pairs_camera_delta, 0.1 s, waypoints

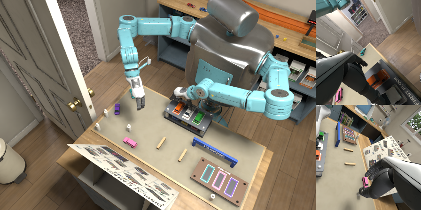R -84 -13 1073, -2 59 81, 23 79 -57, 34, tips 15 22 124, 21 71 125, 4 72 125. L 113 -11 1168, -2 59 81, 84 45 -30, 71, tips 15 13 123, 15 -102 125, 6 -44 74. Base. Camera 1910, 2 -59 -81

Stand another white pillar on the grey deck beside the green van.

R: position x=+0 y=+0 z=-1 rotation rx=-0.2 ry=-0.4 rz=-0.5 grip=-1 thumb thumb_x=+0 thumb_y=+0 thumb_z=+0 index index_x=+0 index_y=+0 index_z=+0 middle middle_x=+0 middle_y=+1 middle_z=+0 | L: position x=+20 y=+37 z=-51 rotation rx=+0.2 ry=-3.9 rz=-5.3 grip=-21 thumb thumb_x=+0 thumb_y=-16 thumb_z=+1 index index_x=+0 index_y=+12 index_z=+1 middle middle_x=+0 middle_y=+0 middle_z=+0 | base forward=+0 left=+0 turn_left=+0.0
